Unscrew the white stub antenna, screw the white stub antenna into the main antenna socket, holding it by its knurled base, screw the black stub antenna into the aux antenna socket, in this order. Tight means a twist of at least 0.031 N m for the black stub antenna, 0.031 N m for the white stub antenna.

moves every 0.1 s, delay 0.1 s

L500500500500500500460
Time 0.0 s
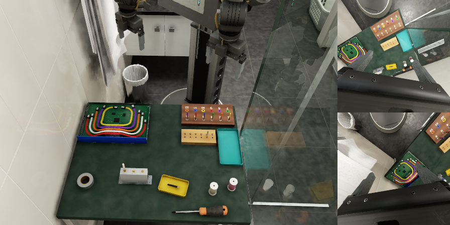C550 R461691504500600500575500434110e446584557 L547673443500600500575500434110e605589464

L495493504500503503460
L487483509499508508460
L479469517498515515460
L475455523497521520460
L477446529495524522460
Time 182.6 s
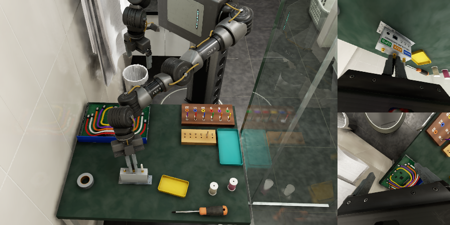C550 R467711498500600500575500434110e453612557 L467747384514585450596500527008e509700467

L500500500500520500500e524544491
L500500499500525500500
L500500499500528500500
L500500499499529500500
L500500499499530500500
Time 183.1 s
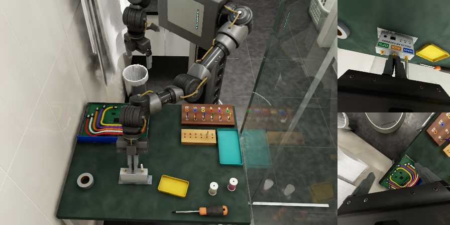C550 R467711498500600500575500434110e453612557 L466747384492586449599501486008e521720463

L499500500499529499500
L500501500499526499500
L499501500499523499500
L499501500499516500500
L500501500499508500500
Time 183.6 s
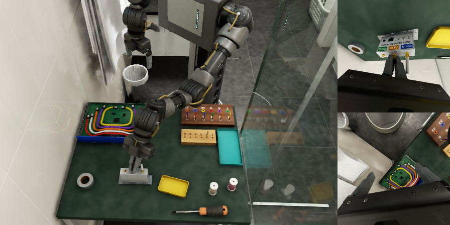C550 R467711498500600500575500434110e453612557 L466747384471585456584501446008e525728465

hold
hold
hold
L500501500500498499510
L500500500500495499507
L500499499500487500500
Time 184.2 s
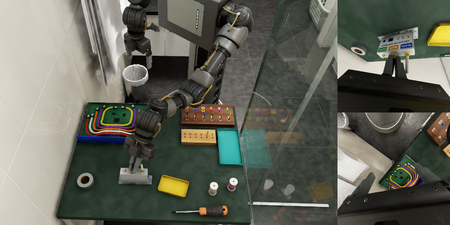C550 R467711498500600500575500434110e453612557 L466747384472585456584500446017e525728465

L501498499500479500500
L501498500500471500500
L502498499500466500500
L503498499500464500500
L503498500500465500500
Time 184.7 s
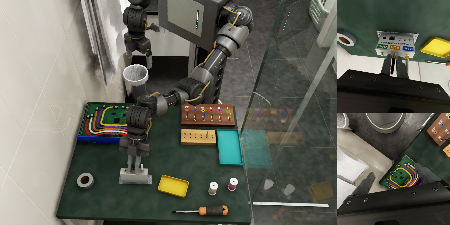C550 R467711498500600500575500434110e453612557 L466747384494585448599500489015e520717463

L501499501500469500500
L499501502500474499500
L499501502500484500500
hold
L500501500
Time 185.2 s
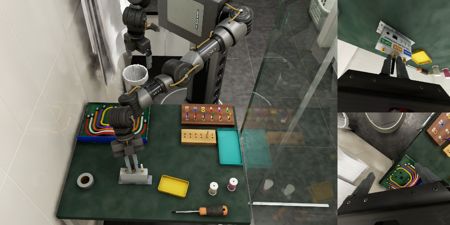C550 R467711498500600500575500434110e453612557 L467747384517585450594500533015e508698467

hold
hold
L499500501500501499485
L500500500500504499500
L500499500500512500500e512529496
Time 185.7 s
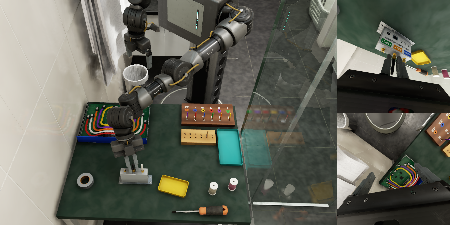C550 R467711498500600500575500434110e453612557 L466747384517585450595500531015e508699467

L501500500501522500500
L500500499500530501500
L500500499500535501500
L500500499499536500500
L500501499499535499500
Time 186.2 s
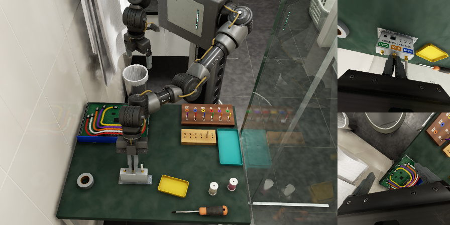C550 R467711498500600500575500434110e453612557 L466747384488586450598501479008e522722464

L499501500499532499500
L499501500499526499500
L499501500499516499500
hold
hold
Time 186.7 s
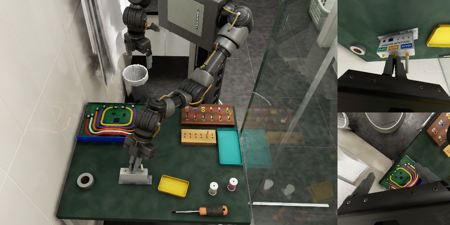C550 R467711498500600500575500434110e453612557 L466747384471585457583501445008e524727466

hold
L500501500500499500510
L500501500500496500507
L500500499500487500500
L501499499500478500500
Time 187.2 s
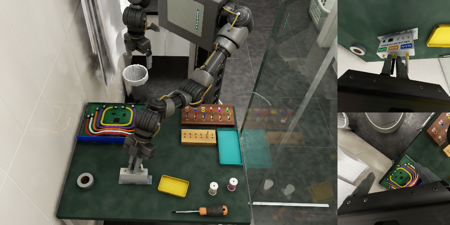C550 R467711498500600500575500434110e453612557 L466747384474586455587500451015e524727465

L501498499500471500500
L502498500500466499500
L502498500500464499500
L502498500500464500500
L501500500500468500500
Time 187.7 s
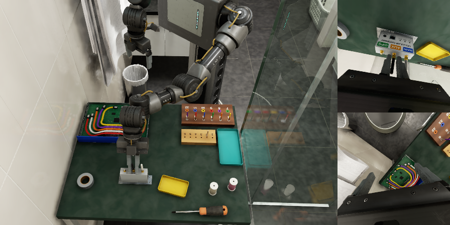C550 R467711498500600500575500434110e453612557 L467747383507586449599500514015e515712464

L499500502499474499500e473449509
L499501503500485500500
L500501501500494500500
hold
L500500500
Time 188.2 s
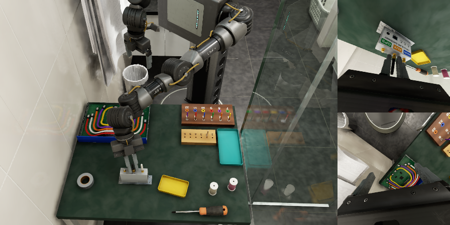C550 R467711498500600500575500434110e453612557 L467747384518585451595500533015e508697467

hold
hold
hold
L500500500500501500485
L500500500500503500500
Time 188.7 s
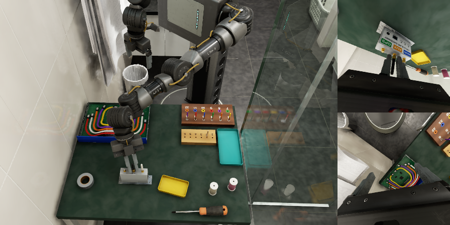C550 R467711498500600500575500434110e453612557 L467747384517585451595500532011e508698467

L500500500500512500500
L500500500500522501500
L500500499500531501500
L500500499500535500500
L500500499499537500500
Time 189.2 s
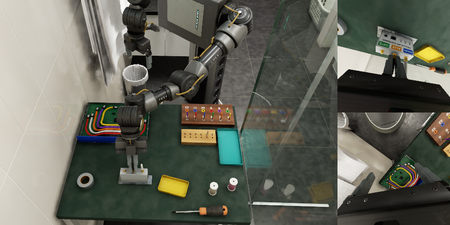C550 R467711498500600500575500434110e453612557 L466747384495586449600501491008e518717464

L500500499499535499500
L499501500499531499500
L499501500499526499500
L499501500499516499500
hold
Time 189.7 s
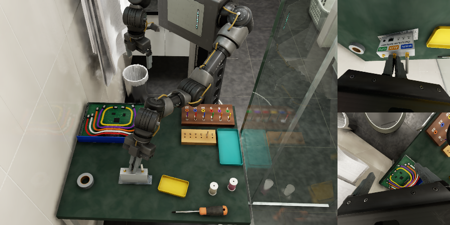C550 R468711498500600500575500434110e453612557 L466747384471585457584501445008e523727466

hold
hold
L500501500500499500510
L500500500500496500507
L500500499500487500500
L501498499500478500500
